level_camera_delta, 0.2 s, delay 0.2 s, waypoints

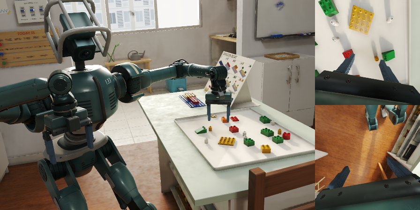R -275 376 776, 0 100 0, 72 0 70, 110. L 245 484 1248, 0 100 0, -96 0 28, 72. Base. Camera 558, -2 31 95, 100 7 0

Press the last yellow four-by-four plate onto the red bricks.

R500500500 L513516404500507500500 B500500500
